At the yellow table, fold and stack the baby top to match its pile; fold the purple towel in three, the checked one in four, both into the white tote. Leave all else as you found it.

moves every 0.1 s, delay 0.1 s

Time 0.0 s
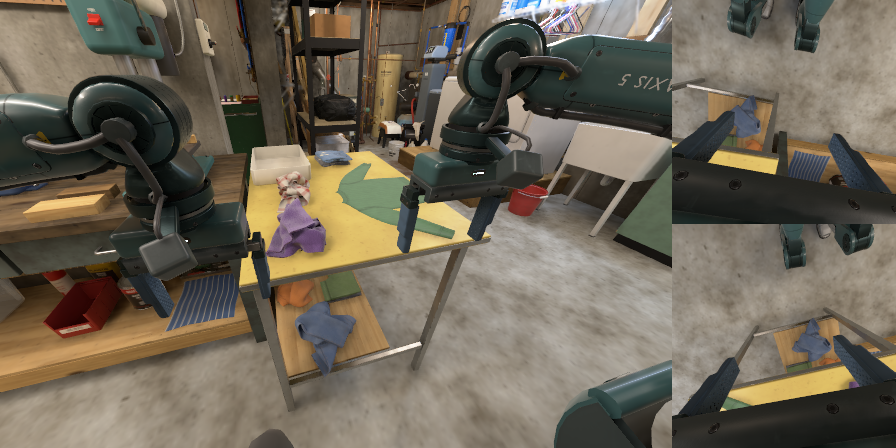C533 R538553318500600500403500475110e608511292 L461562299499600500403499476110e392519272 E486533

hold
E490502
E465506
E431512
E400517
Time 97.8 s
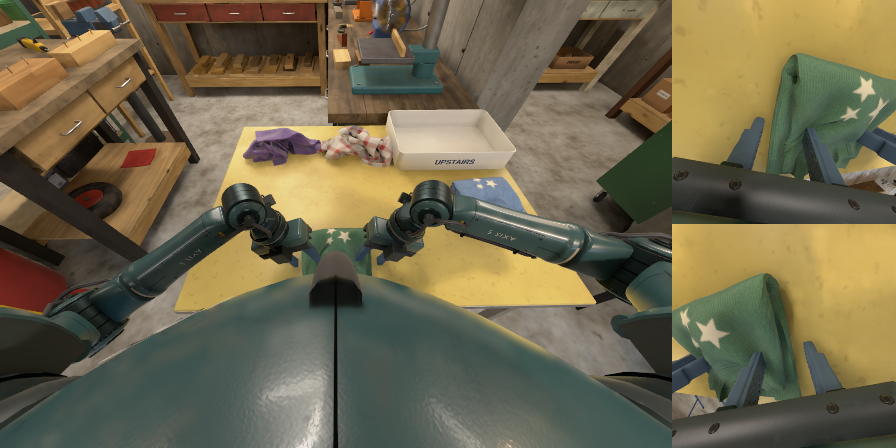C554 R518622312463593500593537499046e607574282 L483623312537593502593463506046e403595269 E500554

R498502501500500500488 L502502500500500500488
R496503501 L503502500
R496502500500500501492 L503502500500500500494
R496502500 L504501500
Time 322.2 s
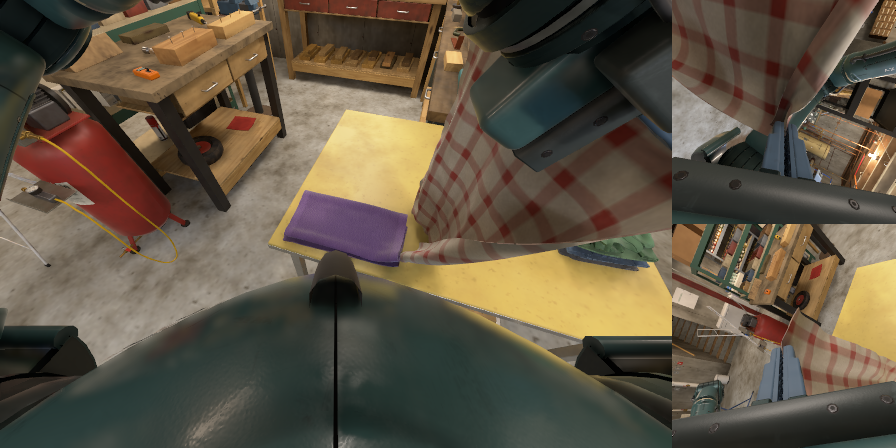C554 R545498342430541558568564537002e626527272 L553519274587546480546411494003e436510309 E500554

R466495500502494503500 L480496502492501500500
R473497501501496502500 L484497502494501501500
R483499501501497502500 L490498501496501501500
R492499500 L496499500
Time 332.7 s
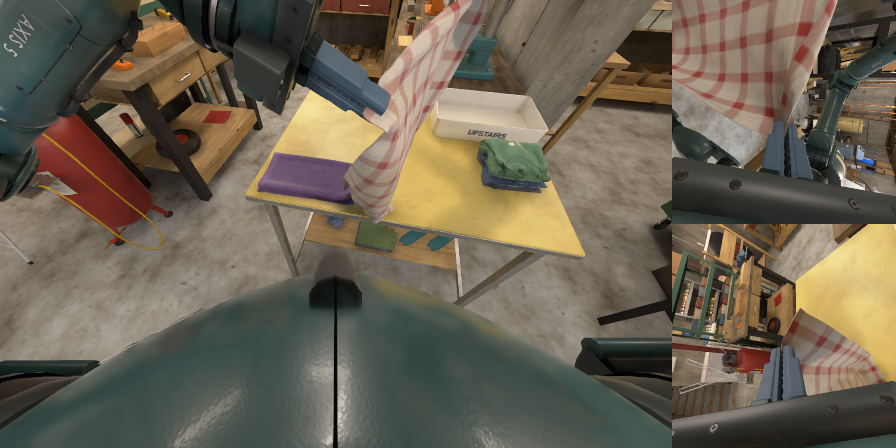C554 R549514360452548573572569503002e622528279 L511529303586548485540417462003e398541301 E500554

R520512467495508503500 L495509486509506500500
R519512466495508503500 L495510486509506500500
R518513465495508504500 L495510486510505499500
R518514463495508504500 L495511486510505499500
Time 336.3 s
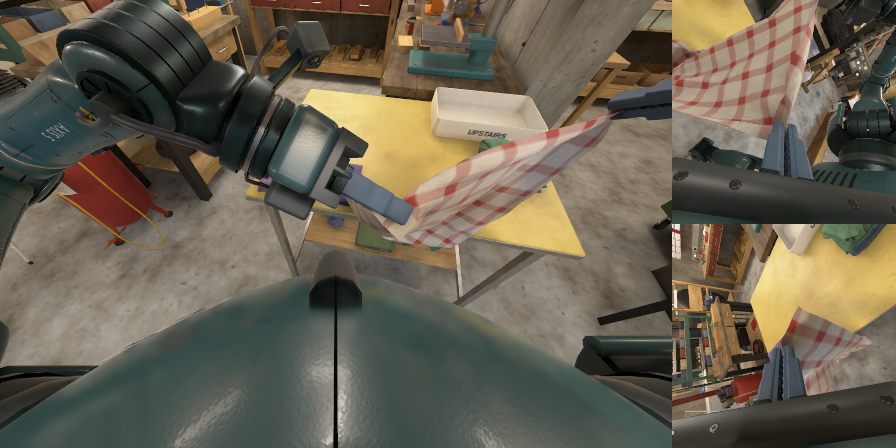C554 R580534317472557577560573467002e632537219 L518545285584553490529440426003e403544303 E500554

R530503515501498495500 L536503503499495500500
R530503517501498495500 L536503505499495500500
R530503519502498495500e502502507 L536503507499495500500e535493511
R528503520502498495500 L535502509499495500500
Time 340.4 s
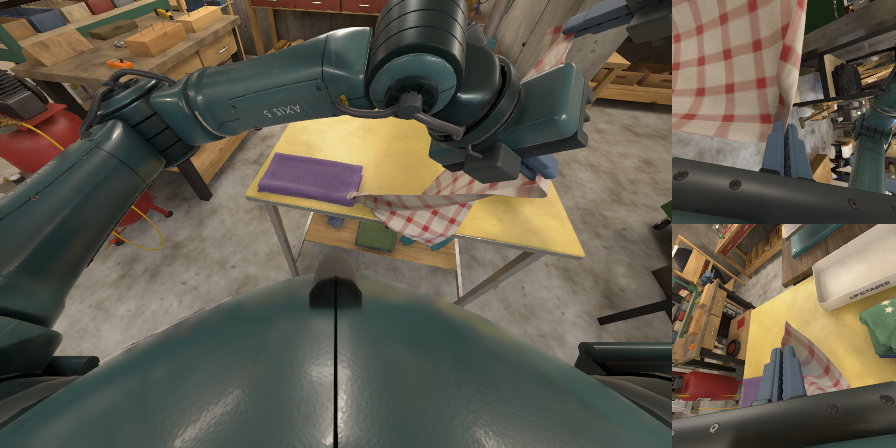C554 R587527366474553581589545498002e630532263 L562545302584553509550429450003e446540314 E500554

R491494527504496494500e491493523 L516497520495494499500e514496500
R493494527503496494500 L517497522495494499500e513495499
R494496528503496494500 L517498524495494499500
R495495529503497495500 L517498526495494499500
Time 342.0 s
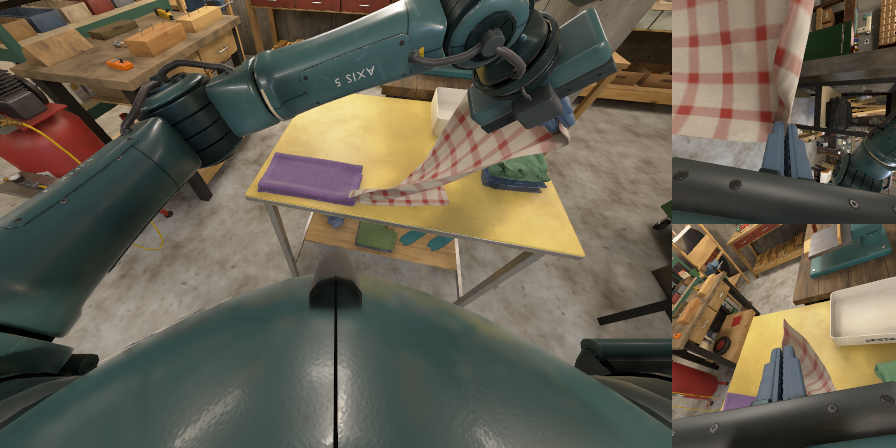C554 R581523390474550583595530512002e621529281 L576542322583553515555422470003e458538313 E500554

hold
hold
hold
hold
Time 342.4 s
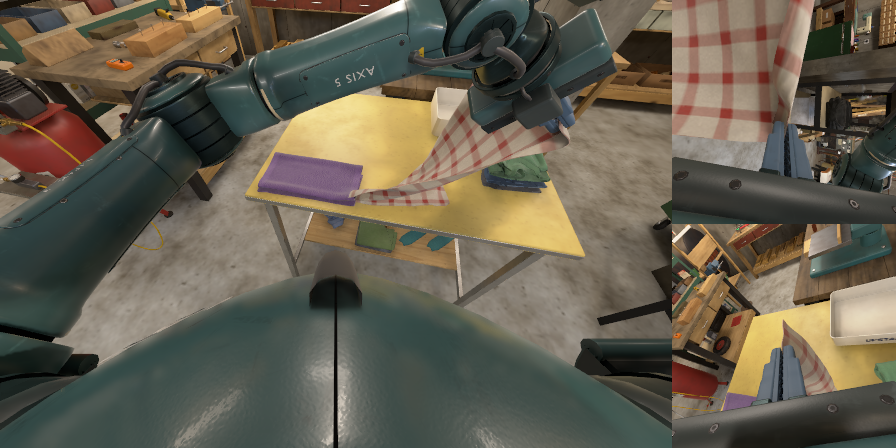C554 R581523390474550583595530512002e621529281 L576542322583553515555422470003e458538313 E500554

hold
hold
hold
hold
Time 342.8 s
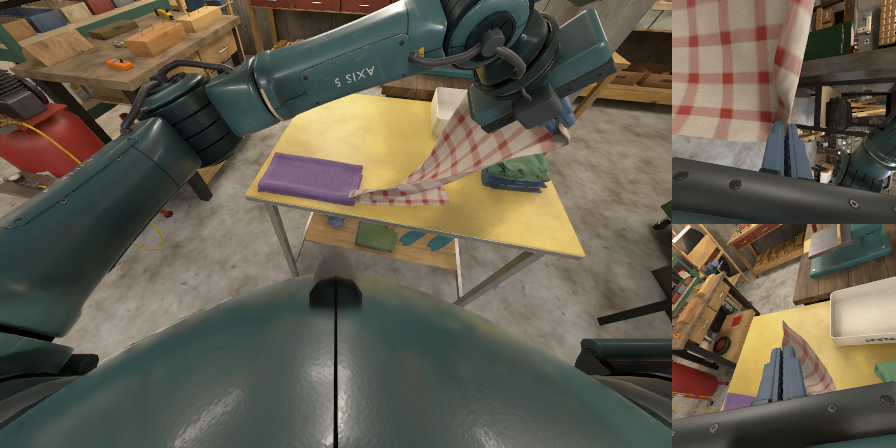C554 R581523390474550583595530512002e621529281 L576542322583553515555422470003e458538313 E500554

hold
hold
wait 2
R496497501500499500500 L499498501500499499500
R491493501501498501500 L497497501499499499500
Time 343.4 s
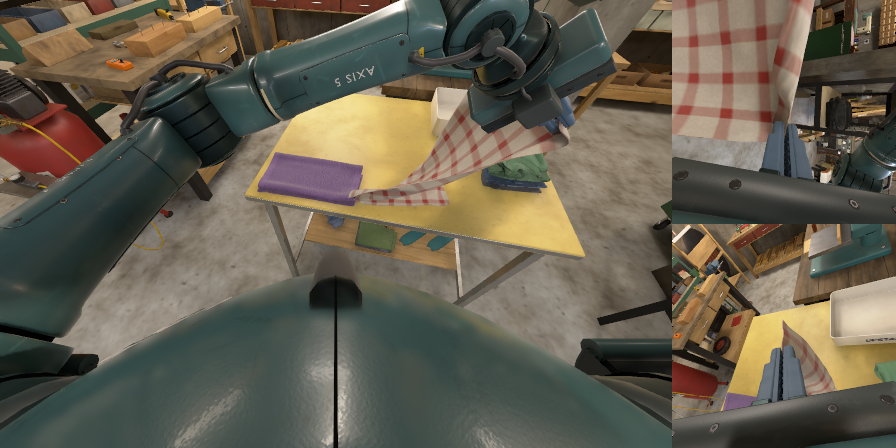C554 R581522390473550582595530513002e620528281 L576542322583553516555422471003e458538313 E500554

R485488502501497501500 L494495502498499499500
R480484502502496502500 L491493504498499498500
R476482502502495503500 L490491505498499498500
R476483502502494503500 L490492504498499498500
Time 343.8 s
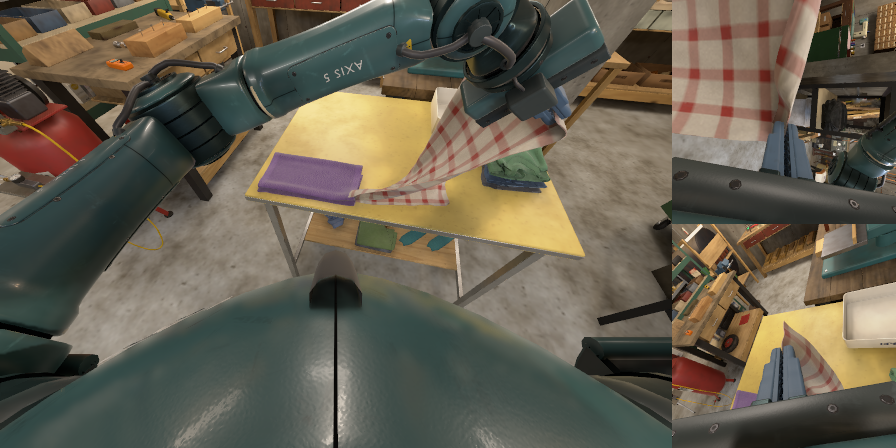C554 R574517390468547582593532518002e618527284 L573540324584552515554420473003e456538313 E500554

R476483502502494503500 L491492504498499498500
R476482501502495502500 L490492505498498498500
R476482500502495502500 L490492505498498499500
R476483500502494503500 L490492504498499499500
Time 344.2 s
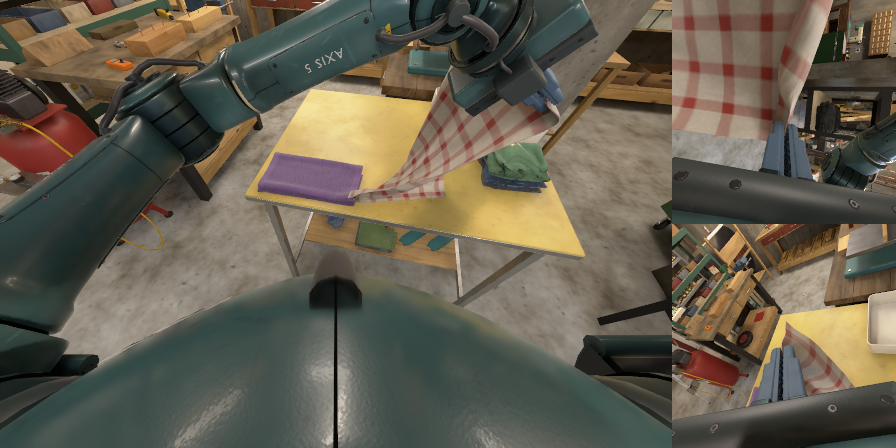C554 R563509391460544580590535526002e614525288 L568536326585550516552418477003e452538314 E500554

R477484500502494503500 L491492504498499498500
R477483500502495503500 L490493505498499498500
R478484499502495503500 L490494505498499498500
R479484498502495503500e492492506 L491494505498499498500
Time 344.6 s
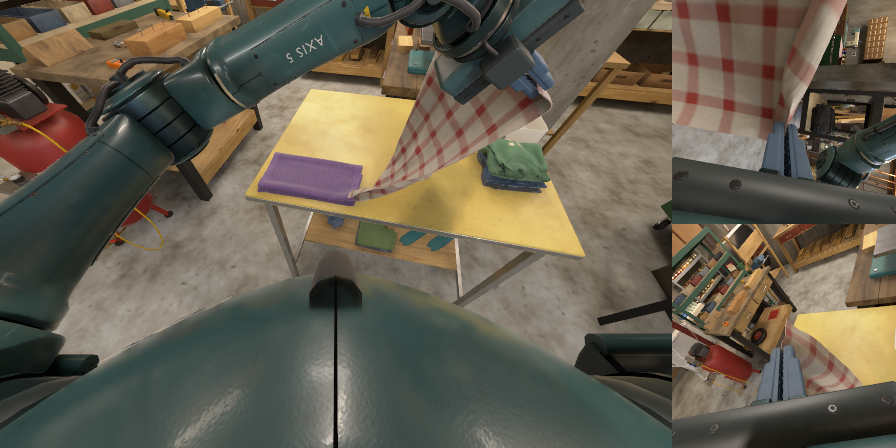C554 R553502391451540578586538534002e610523292 L564533327586548516550416480003e448538314 E500554

R484488499502496502500 L494495503498499499500
R490492499501497501500 L496497502
R496497500 L498499501
R499499500
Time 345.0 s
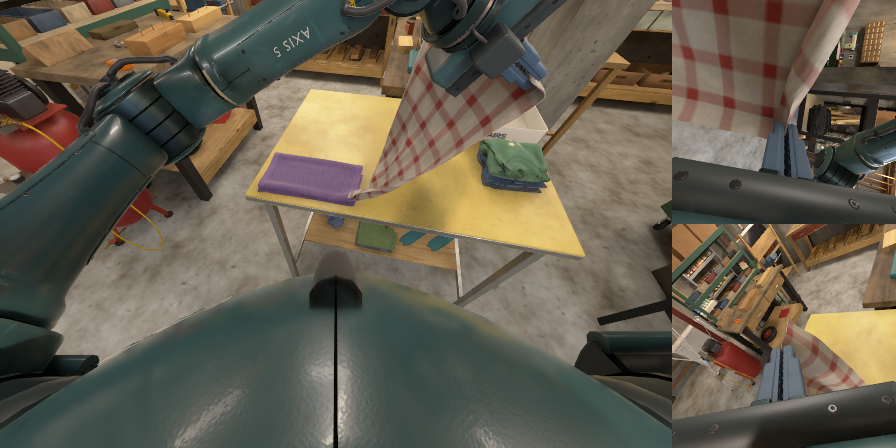C554 R547497390446537575583539540002e607520294 L562531329587547516550415482003e446538314 E500554

hold
L500500500
hold
hold
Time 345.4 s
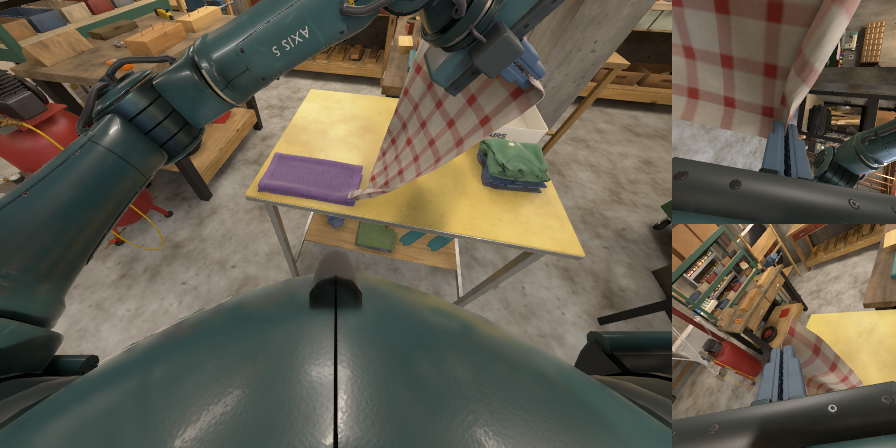C554 R547497390446537575583539540002e607520294 L561531329587547516550415482003e445538314 E500554

hold
hold
hold
hold
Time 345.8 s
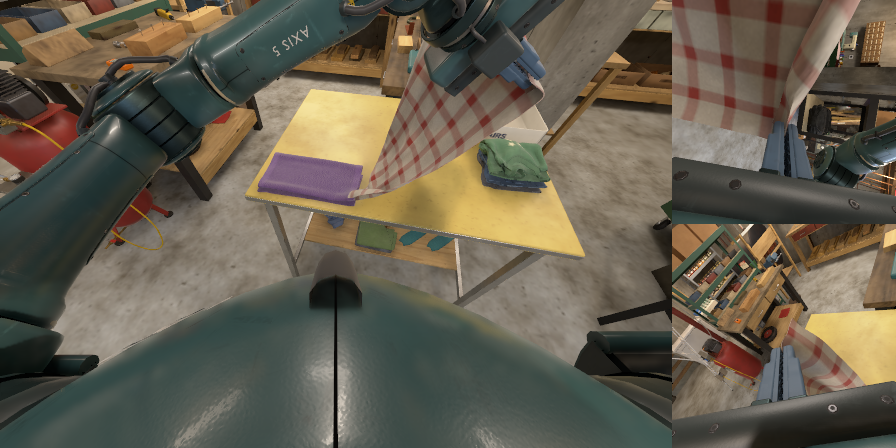C554 R547497390446537575583539540002e607520294 L561531329587547516550415482003e445538314 E500554

hold
hold
hold
hold
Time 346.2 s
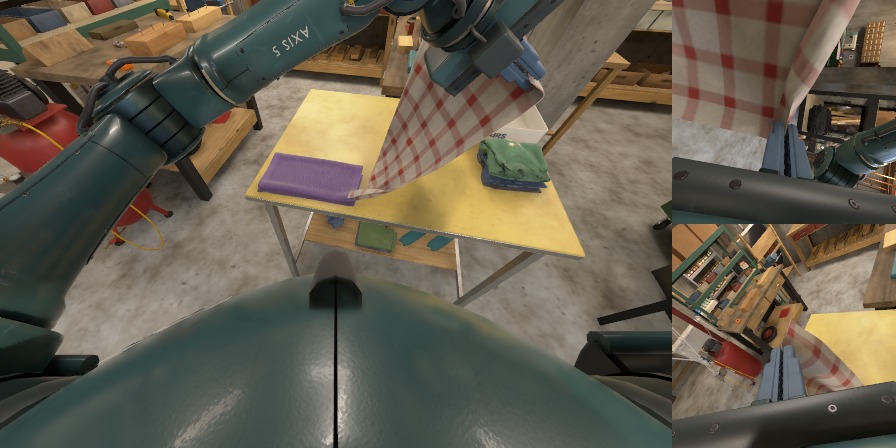C554 R547497390446537576583539540002e607520294 L561531329587547516550415482003e445538314 E500554

hold
hold
hold
hold
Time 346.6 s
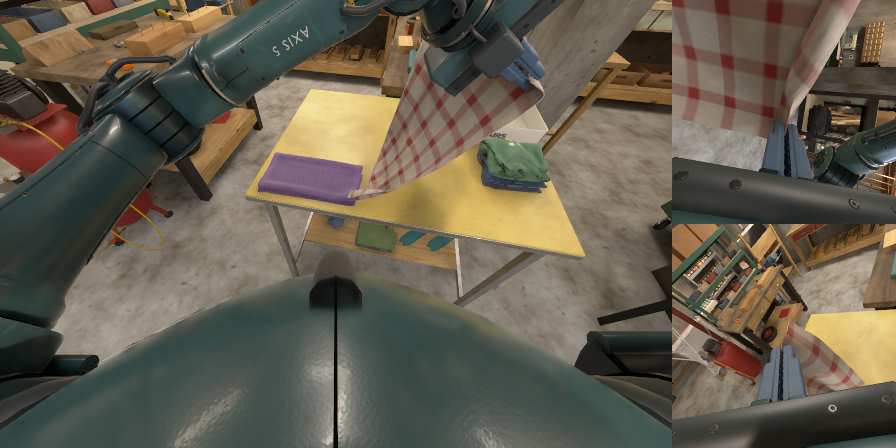C554 R547497390446537576583539540002e607520294 L561531329587547516550415482003e445538314 E500554

hold
hold
hold
hold
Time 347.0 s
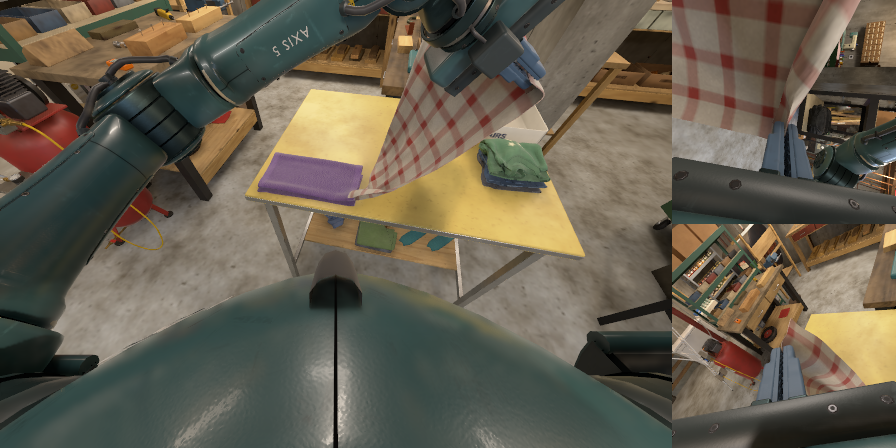C554 R547497390446537576583539540002e607520294 L561531329587547516550415482003e445538314 E500554

hold
hold
hold
hold
hold
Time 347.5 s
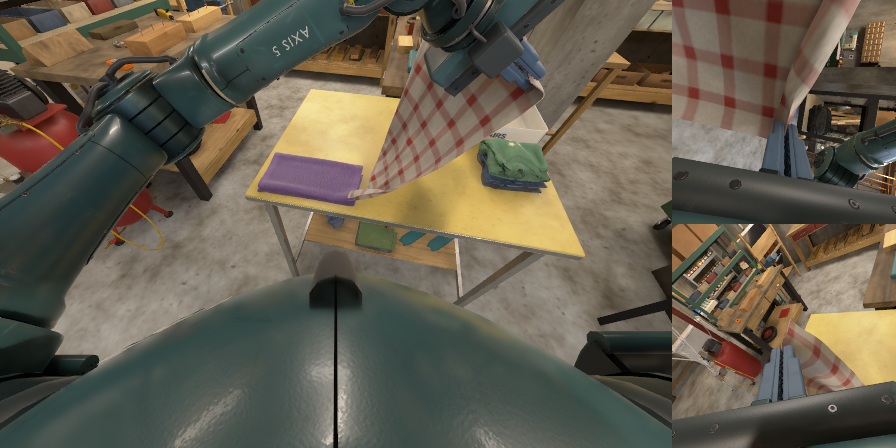C554 R547497390446537576583539540002e607520294 L561531329587547516550415482003e445538314 E500554

hold
R501500499 L501500498 B501500500
R502500497 L502500497 B503501501
R503500496 L502500496 B504502501
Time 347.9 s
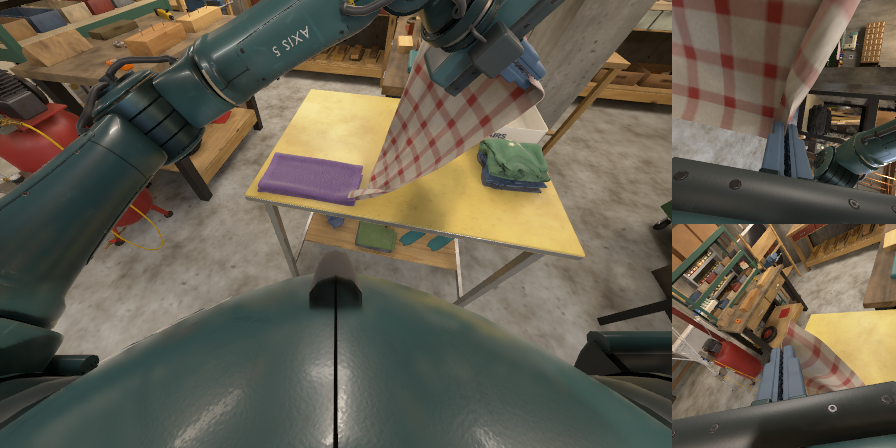C554 R547497389446537576583539540002e608520294 L562531328587547516550415482003e446538315 E500554

R503500495 L502500495 B505502502
R503499493 L503500492 B506502502
R505499492500501500500 L505500491 B507502502
R506500491 L505500491 B508502502
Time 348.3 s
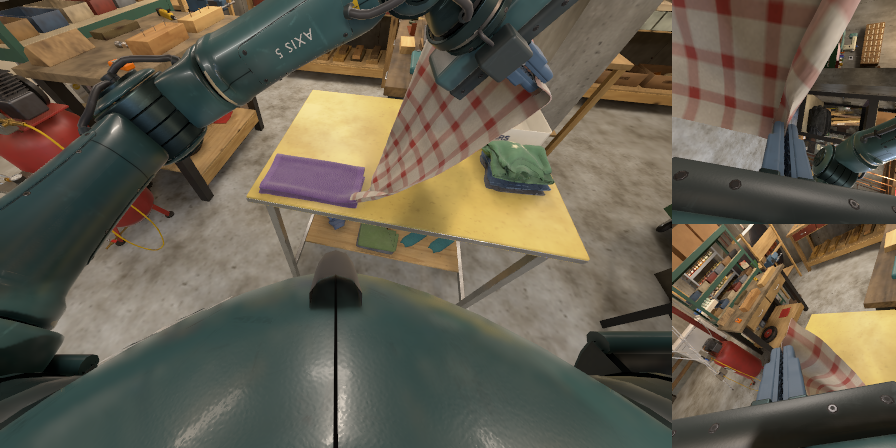C554 R548497387446537576583539540002e609521293 L563531326587547516550415482003e446538314 E500554

R506500489 L505499489500501499500 B510503503
R507500489 L505499488 B511504503
R506500489500501500500 L506500488499501500500 B511504503
R507500487 L507500486 B512504504
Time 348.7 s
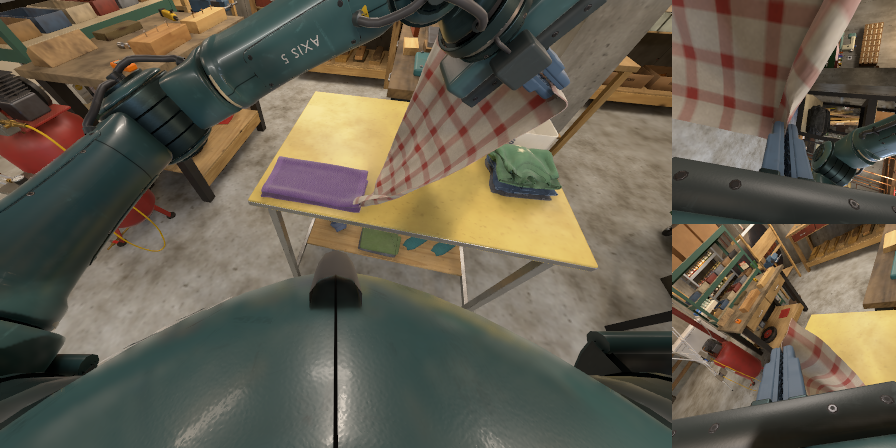C554 R551497383447537576583539539002e613522289 L565531322587547515549415482003e448537314 E500554

R509499485 L507500485500501500500 B513504504
R509500485 L507500485 B514504504
R509500485500501500500 L507500484500501500500 B514505504
R509500484 L508500483 B515505505
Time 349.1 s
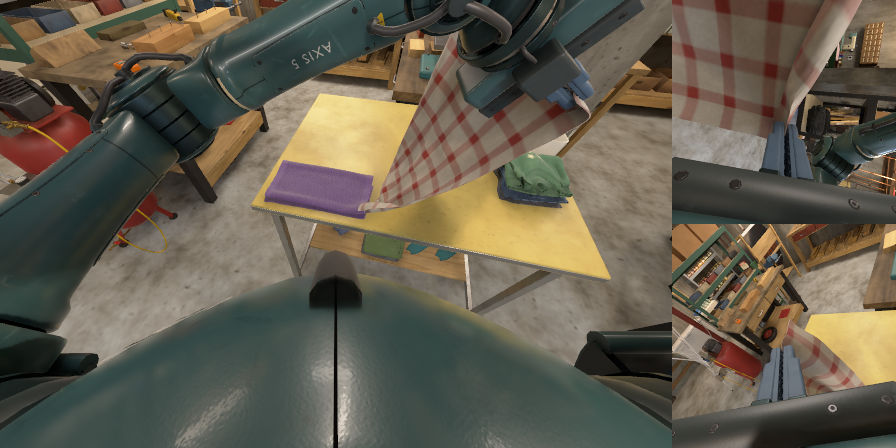C554 R555497377448537577584539538002e617523284 L568531315587547514549415482003e451537314 E500554

R509499483 L508500482500501500500 B515505505
R509500483500501500500 L508500483500501500500 B516505505
R509500483 L508500483500502500500 B516505504
R509499482 L507499482 B516505505
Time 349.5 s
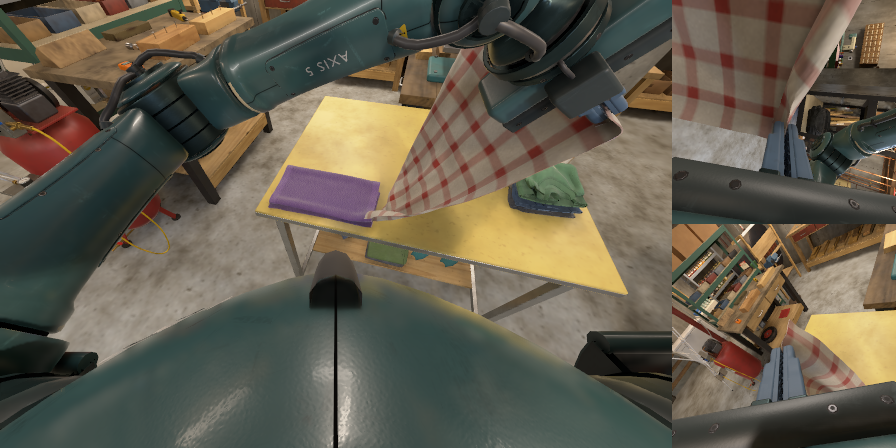C554 R559497369449537578585539536002e622524279 L571531308587547513549415481003e455536313 E500554

R510500483 L507499482 B515505505
R510500482500501500500 L508500481500501500500 B516505505
R509500482 L508500482 B516505504
R509500484499501500500 L508500483500501500500 B516505505
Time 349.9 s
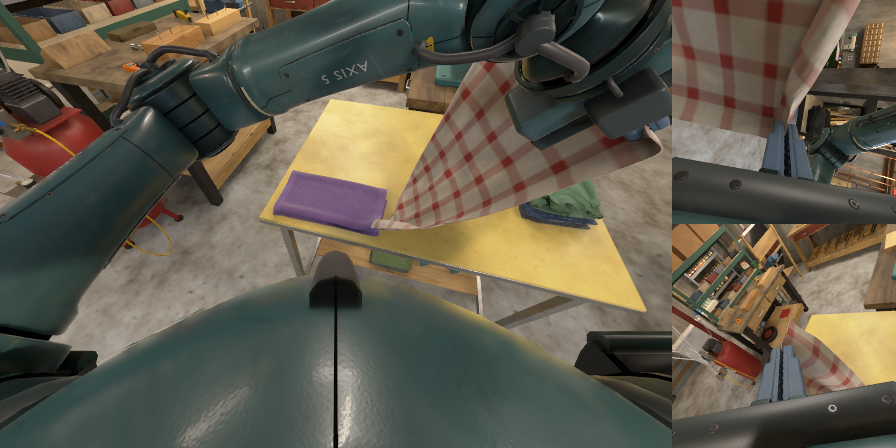C554 R563497362450537578585539536002e626526272 L575531300587547512548415480003e459535313 E500554

R509500484 L507499483e510494497 B515505505
R508499483500501500500e507501484 L507499483500501500500e508494497 B514505504
R508499484 L506500484 B514505504
R508499484 L506500483499501500500 B514505504
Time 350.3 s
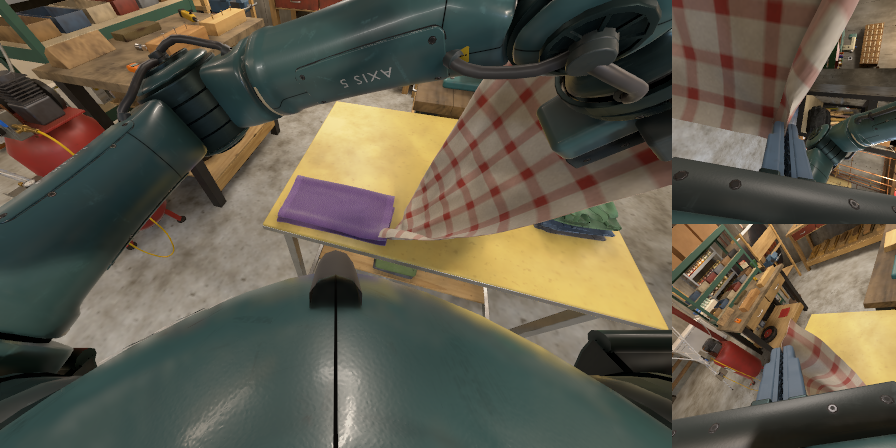C554 R567497354452538579586539534002e629526265 L578531293588547511548415479003e463532311 E500554

R507501486500500500500 L506501486 B513504504
R507500487500501501500 L506500487500501500500 B512504504
R507499487 L506500486 B511504503
R506499488 L504499488500501500500 B510504503
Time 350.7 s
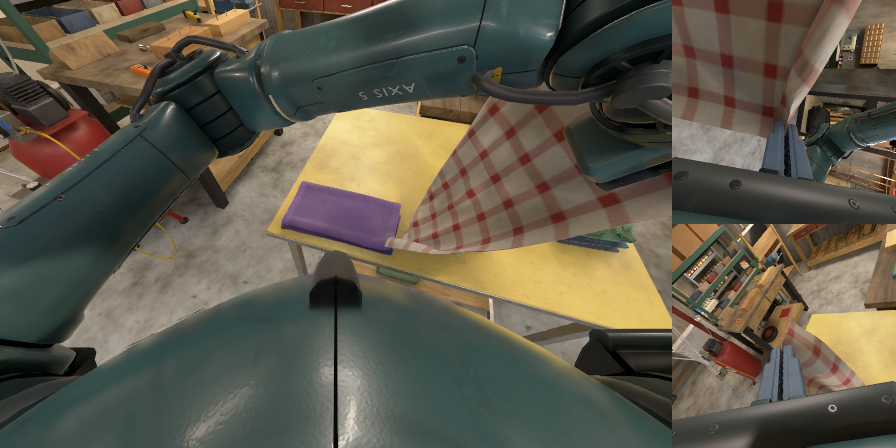C554 R571497348452537579586539533002e631528259 L581531286588547509548415479003e467532310 E500554

R504500490 L503499490 B509503503
R504500491500501500500 L504500490 B509502503
R504500492 L504500491 B507502502
R504500493 L503500493500501500500 B506502502
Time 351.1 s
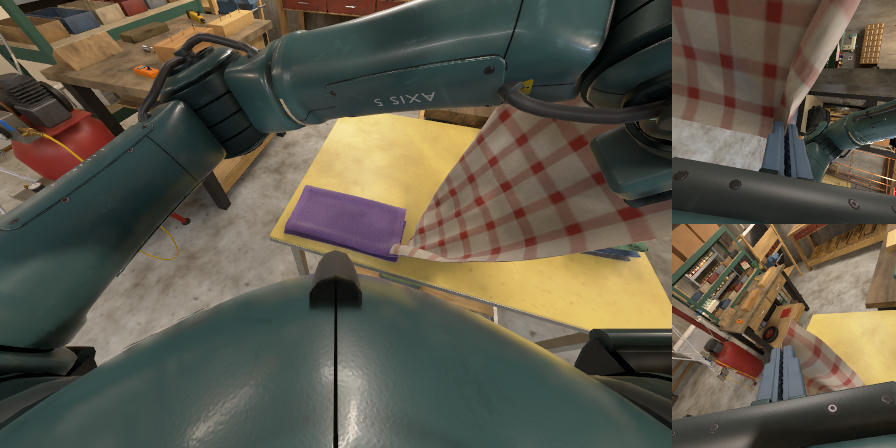C554 R573497343453537580586540532002e632529255 L583531281588547509548415479003e471531309 E500554

R503500494 L502500494 B505502501
R502500496 L501500496 B504501501
R501500498 L501500498
B501500500
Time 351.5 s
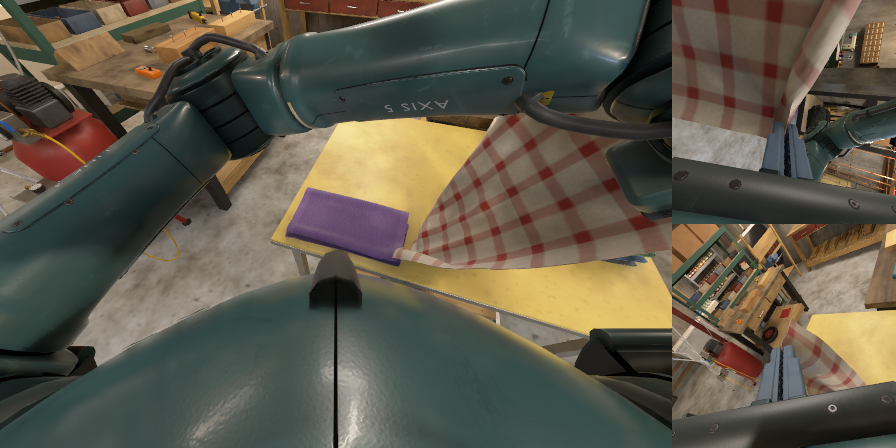C554 R574497341453537580586540532002e633529253 L583531279588547508548415479003e472531308 E500554

R500499499
L500500499
hold
hold
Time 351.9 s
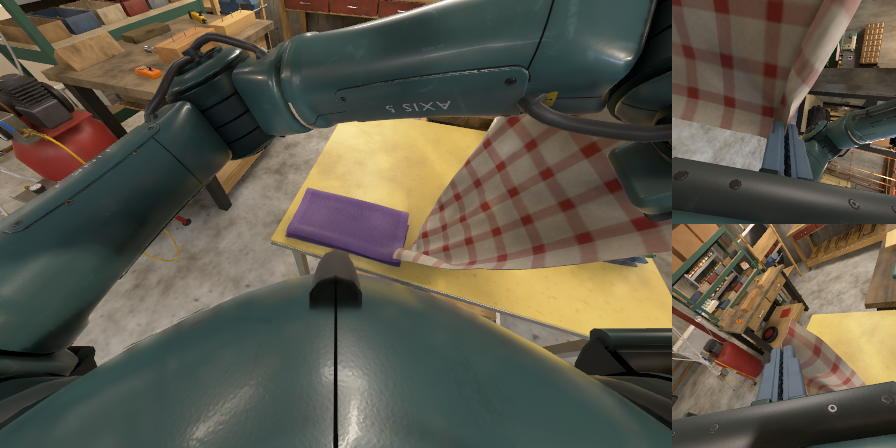C554 R575497340453537580586540532002e633529253 L583531278588547508548415479003e472531308 E500554

L500500500
hold
hold
hold
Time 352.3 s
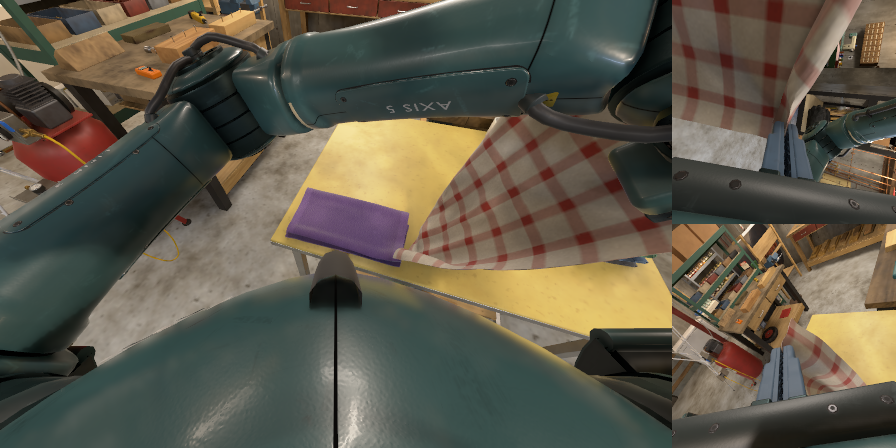C554 R575497340453537580586540532002e633529253 L583531278588547508548415479003e472531308 E500554

R499499502499500501500 L496497501e495497502
R498498505499499502500 L491494502500501500500e488490504
R496497508498499503500 L484491503500502499500e480487506
R495497509496499504500 L478489504499502499500e476491507
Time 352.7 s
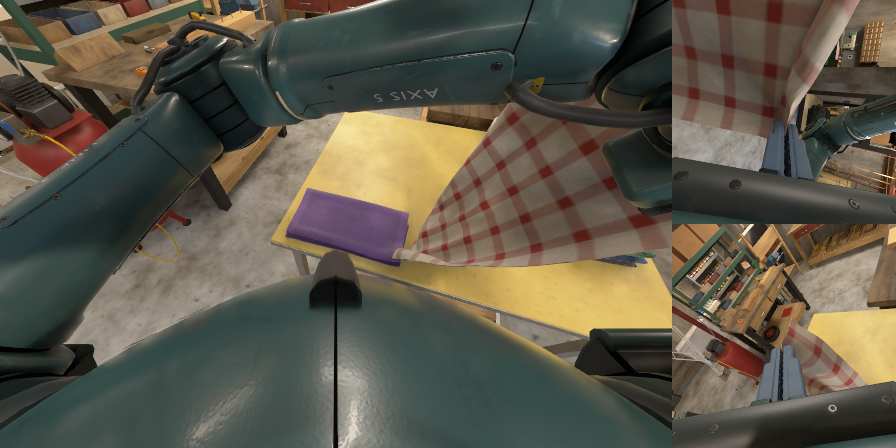C554 R574497342452537579585542532002e632529254 L581529279588547507547415478003e470529309 E500554

R493496510496499505500 L475487505499503499500
R492497510496499506500 L473487506500503499500
R492499510496498505500 L473489506500503499500
R492499511496498505500 L473489507499503499500
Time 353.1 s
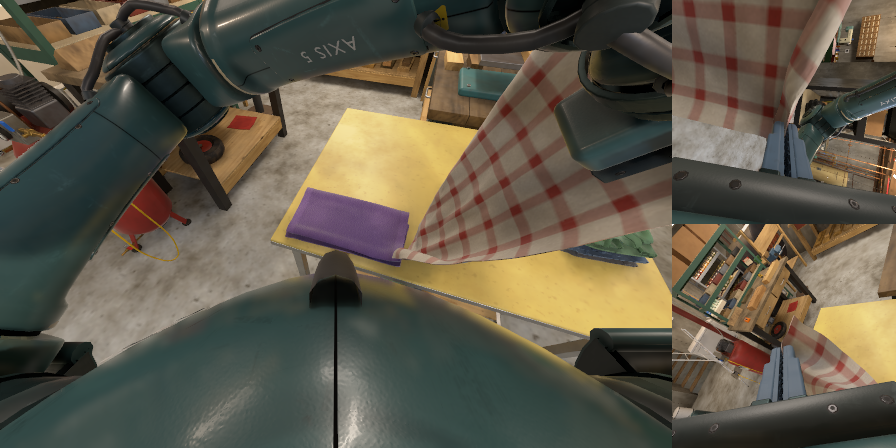C554 R571495346447539576581550531002e631527260 L569524281589545504545414477003e459526312 E500554

R492500511496499506500 L473491508499503499500
R491501512495499506500 L473491510500502498500
R491502512494499506500 L474492511501502498500
R491504512494500507500 L474493511502503499500
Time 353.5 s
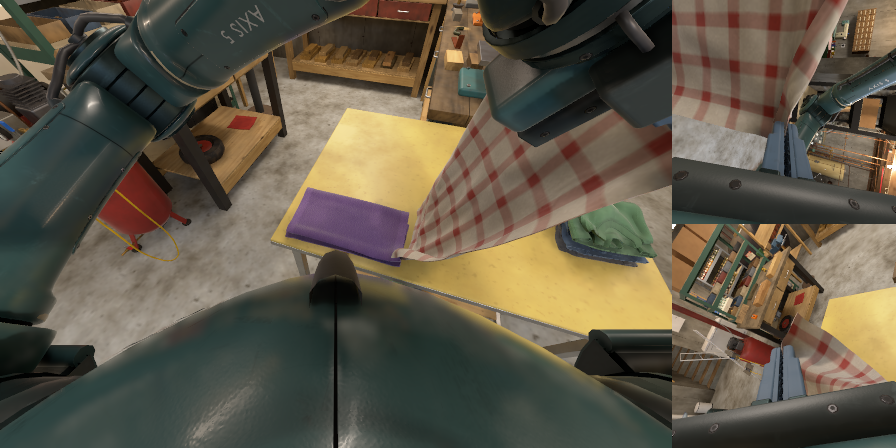C554 R567495352442540571575560528002e628526267 L556519286590543500541413475003e445530314 E500554

R491505513494500507500 L474494513502503499500
R492506515493500507500 L475495515502502499500
R493506516493500507500 L477496516502502499500
R495506515494501507500 L481497516502502499500
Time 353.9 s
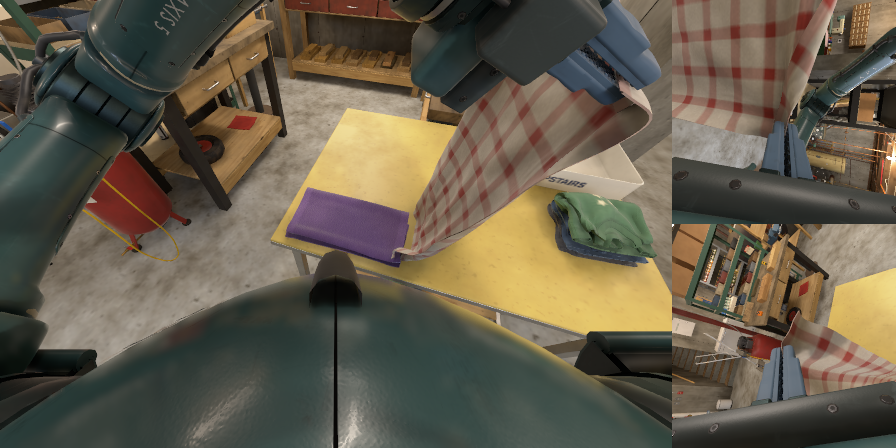C554 R563498357438541567569569522002e626526271 L546517291591542498539413471003e436532314 E500554

R498505511496501505500 L487498513502502499500
R499504508497500503500 L492498509
L496500504
R500500501 L499500501
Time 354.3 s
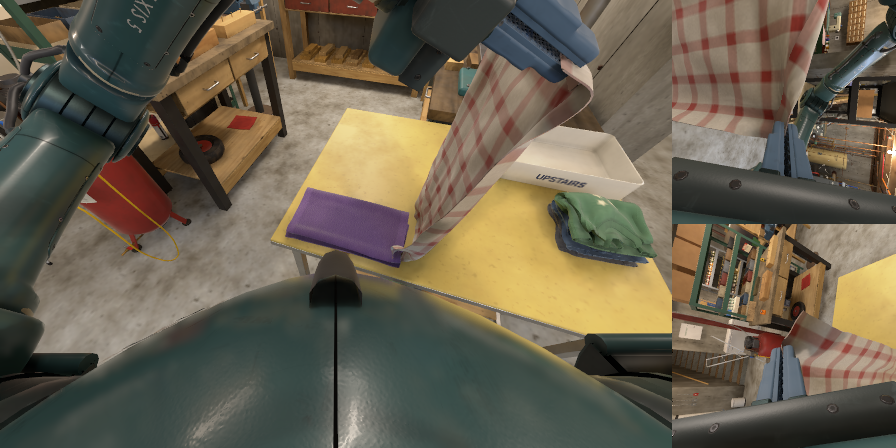C554 R562499362436541565564574517002e624526275 L541516296591541497537413468003e430536313 E500554

hold
hold
L500500500
hold
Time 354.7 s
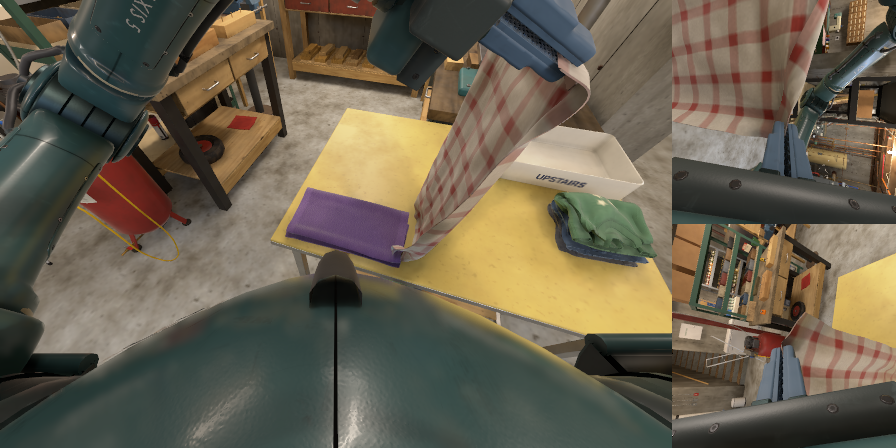C554 R562499362436541565565574517002e624526275 L541516296591541497538413468003e429536313 E500554

R500500500
hold
hold
hold
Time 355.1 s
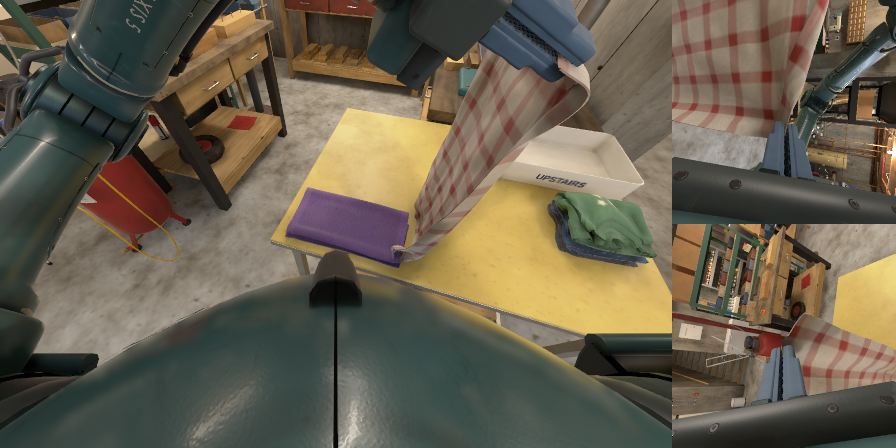C554 R562499362436541565565574517002e624526275 L541516296591541497538413468003e429536313 E500554

hold
hold
hold
hold
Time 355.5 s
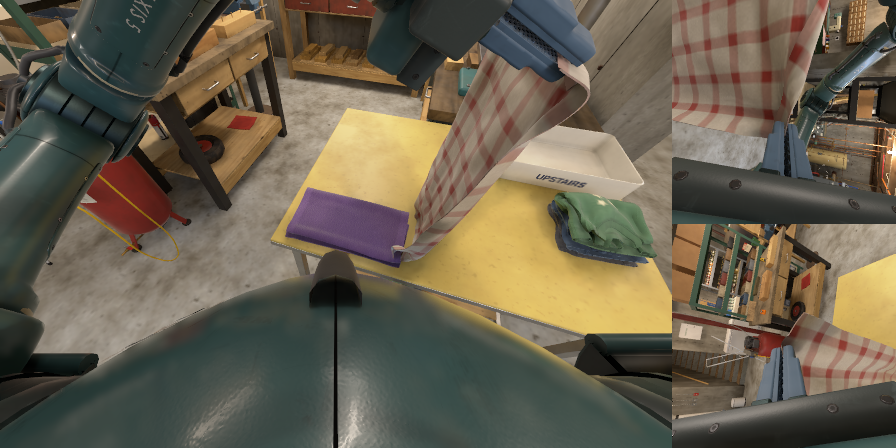C554 R562499362436541565565574517002e624526275 L541516296591541497538413468003e429536313 E500554

hold
hold
hold
hold
R504499499499501501500 L498500500503501500500
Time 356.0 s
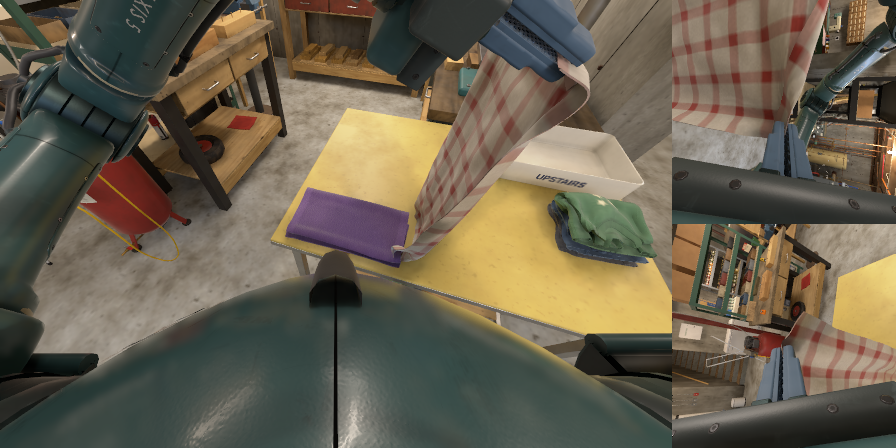C554 R562499362436541565565574517002e624526275 L541516296591541497538413468003e429536313 E500554

R508499497498503502500 L496499501506502500500
R514498493497506504500 L492499502509503501500
R519497490496507504500 L490499503513504501500
R522497487496508505500 L489499504515504501500
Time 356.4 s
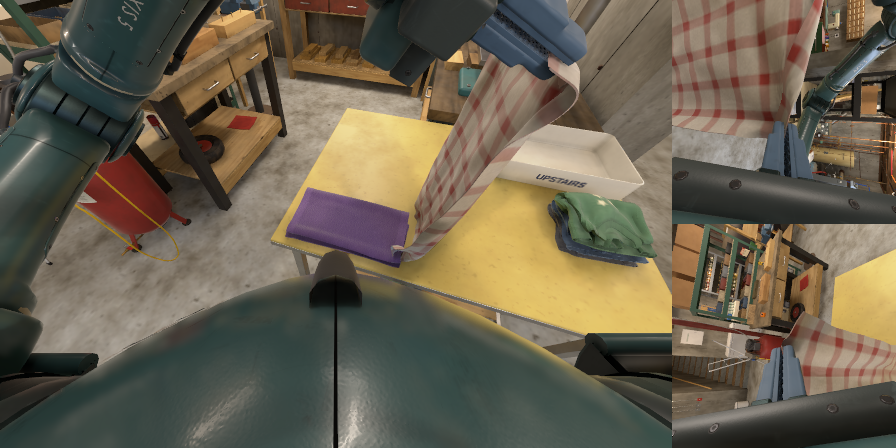C554 R565499360438541567563577512002e625526272 L539516297591541498537416460003e428535313 E500554

R522498486496508505500 L489499505515505501500
R521498484495509505500 L490499505515505501500
R520498483495509505500 L490500506515505501500
R520498482496508505500 L490499505515505501500
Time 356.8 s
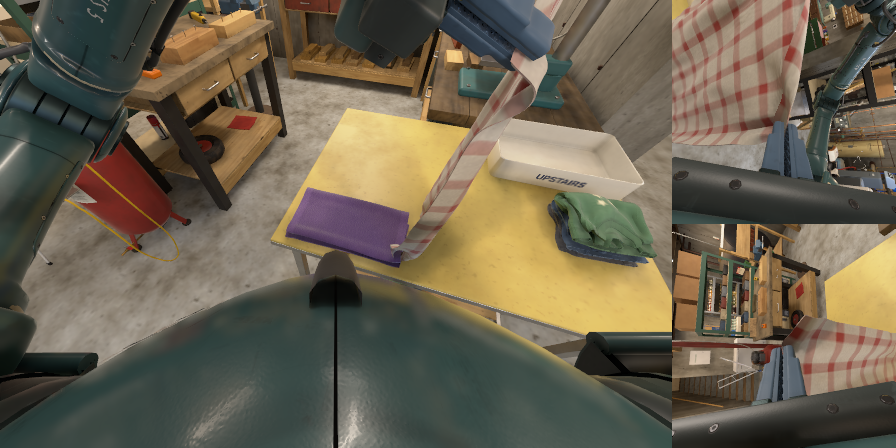C554 R576498353444541572557582497002e630528263 L534515299590543501534430437003e423535312 E500554

R519498480496508505500 L491499506515504502500
R518499478495509504500 L491499506516504502500
R517499477495509504500 L491500506516505501500
R514499476495509505500 L491500507515505501500
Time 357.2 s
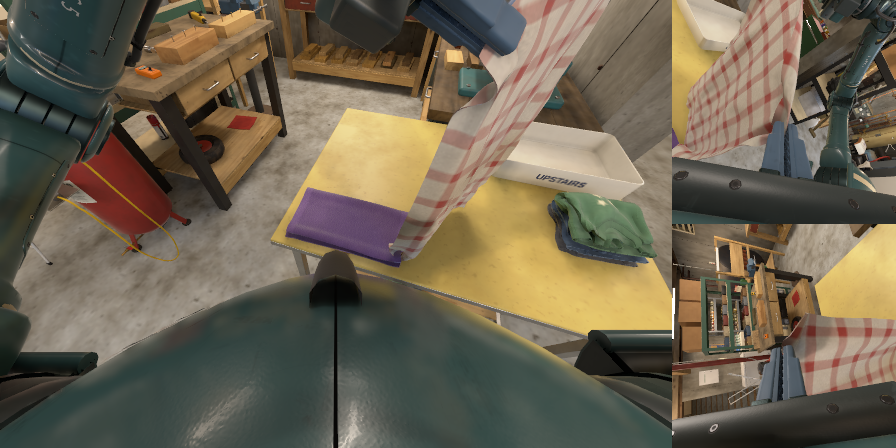C554 R584498344450543576550585485002e632529254 L530515302590544505531448420003e419535311 E500554

R513499475496509505500 L491500508515505501500
R512499474496508505500 L492500507517503503500
R510499474496507505500 L492500508518502506500
R508499473497507505500 L492500508518502507500
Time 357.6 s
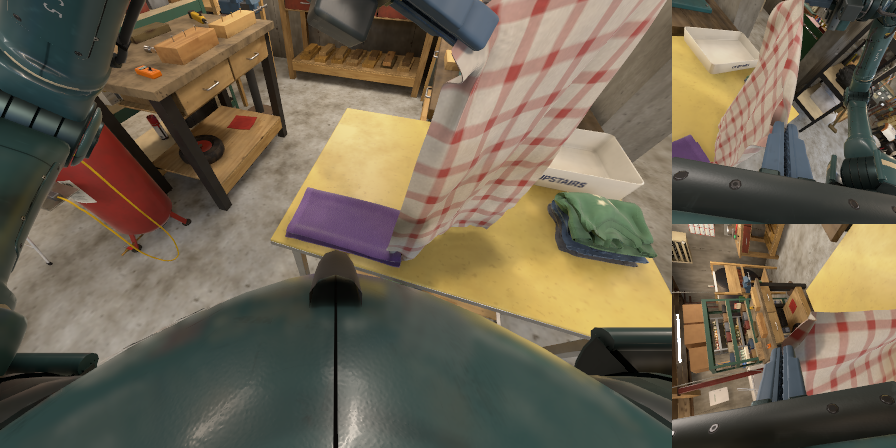C554 R588497334456544578542587475002e634531247 L527515305589544510527467410003e417535310 E500554

R507499472497508505500 L492500509518501507500
R505500472497508505500 L492501510518501507500
R503500472497508505500 L493500510518501507500
R501500472497507505500 L493500511518501506500
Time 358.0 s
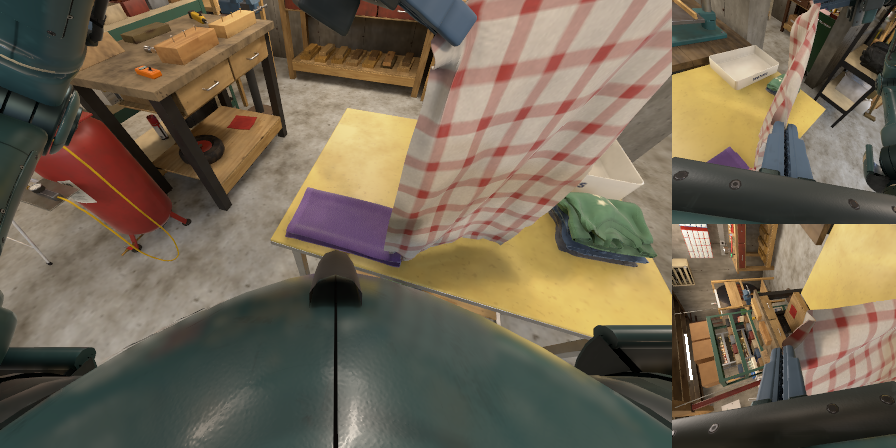C554 R591498322461544581532589467002e635533238 L524515308585549520526495404003e416530309 E500554

R499500473497507505500 L493500512518501506500
R497501473497508505500 L494501513518501507500
R496501473497508505500 L495501514518501507500
R494501474497507505500e500504495 L496500514518501506500
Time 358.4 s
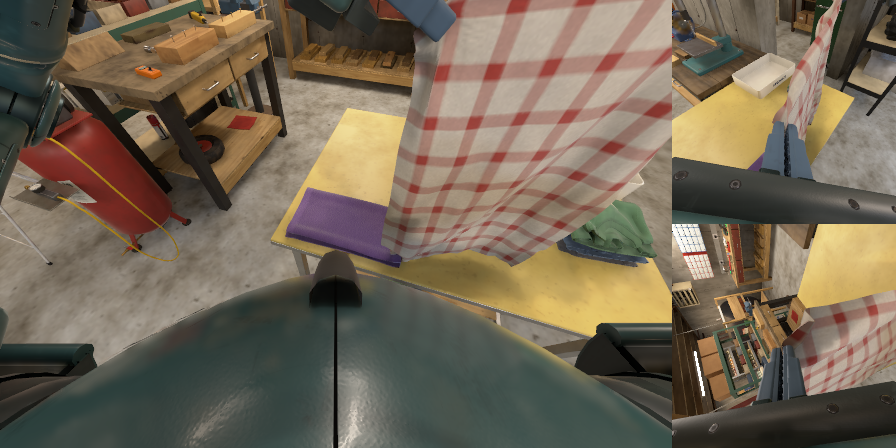C554 R590498310467545583521589460002e634535231 L522515313581550532523524406003e414527308 E500554

R493501476497506505500e500503498 L496501514517500506500
R494500483498505504500e500501500 L496501511513500505500
R496500489498504502500 L497500508508500503500
R498500494 L498500505504499502500
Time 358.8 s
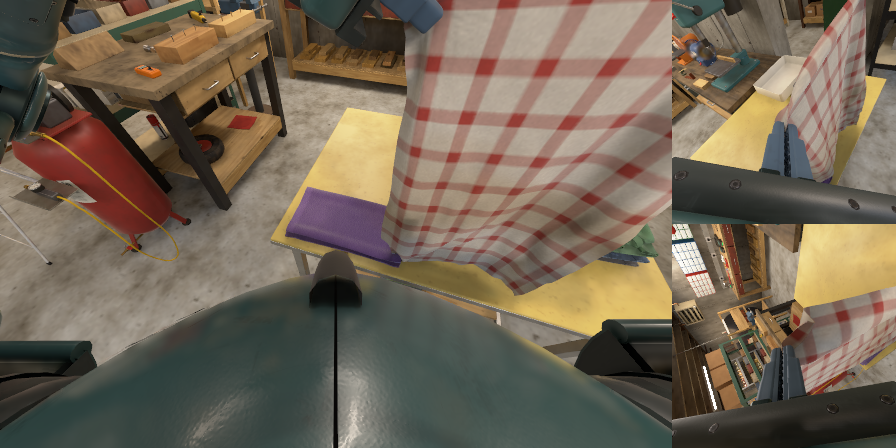C554 R587498301472546584511589455002e634536229 L521514318577547542518547414003e413525308 E500554

hold
L499500501500499500500
hold
hold
